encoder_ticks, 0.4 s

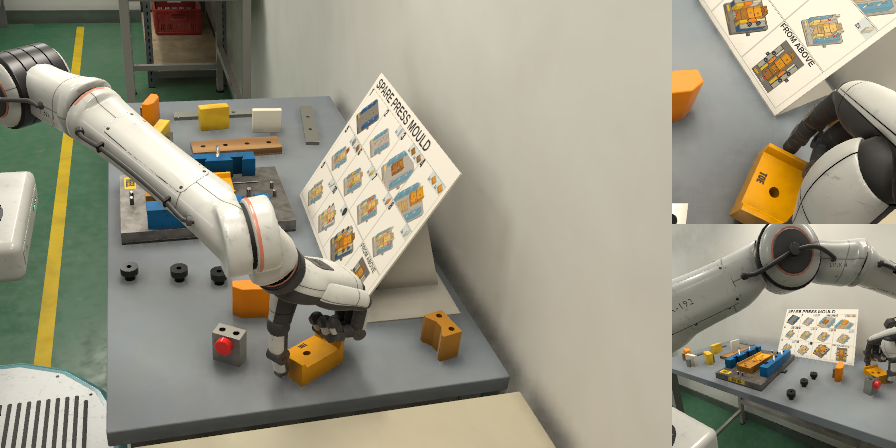R joints 51 56 49 15 86 -117, 623 -477 35, 1 1 -100, 87 49 1, 61, tips 21 10 177, 21 123 178, 9 62 105, -14 57 94, -30 55 85. Torso joints 468. Base. Camera 409 -1281 750, 24 82 -52, 97 -25 6
2629,2684,2607,2213,3024,718,61,21,10,177,21,123,178,9,62,105,-14,57,94,-30,55,85,468,0,0,2048

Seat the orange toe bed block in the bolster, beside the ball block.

2629,2684,2608,2213,3024,718,37,22,19,177,21,112,178,9,62,105,-14,57,93,-30,55,85,468,0,0,2048
